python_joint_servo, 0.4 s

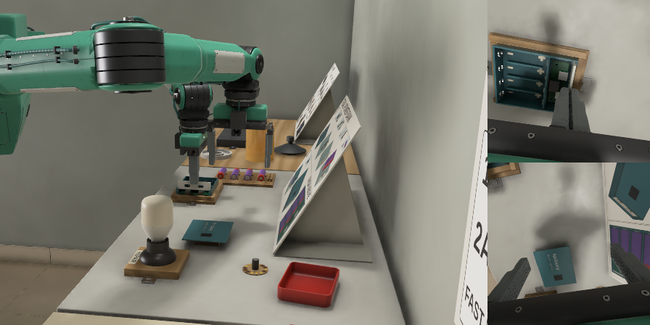R joints 101 50 -102 101 -84 85 -17, 594 -275 152, 0 0 -100, 92 -39 0, 110. L joints 89 7 -100 90 -92 80 -118, 533 -84 59, 1 1 -100, -39 -92 -1, 2. Torso joints 588. Camera 265 -1423 460, 27 93 -25, 96 -28 2
right.servo_j([1.757, 0.871, -1.782, 1.765, -1.470, 1.482, -0.294])
right.gripper.move(0.110)
left.servo_j([1.552, 0.115, -1.748, 1.579, -1.603, 1.398, -2.067])
left.gripper.move(0.002)
torso.move(0.588)

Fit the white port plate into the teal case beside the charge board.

left.servo_j([1.544, 0.113, -1.752, 1.575, -1.608, 1.391, -2.068])
left.gripper.move(0.000)
